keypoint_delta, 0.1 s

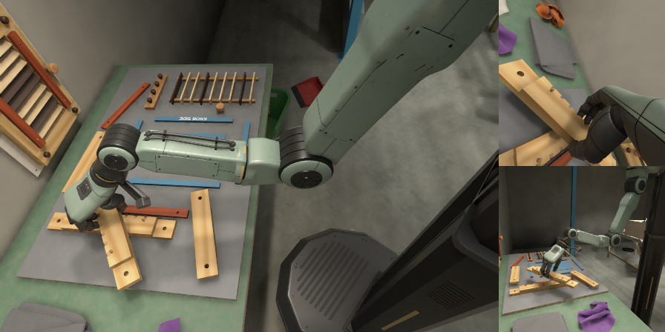R -412 627 329, -16 96 24, -88 -3 -48, 44, tips 20 24 149, 31 87 150, 8 87 150, -14 52 67. Base. Camera 746, -8 81 58, 100 10 0

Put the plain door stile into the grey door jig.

R507501515507498492524499529t502526494i499486497m499487496r500500500 B500500500
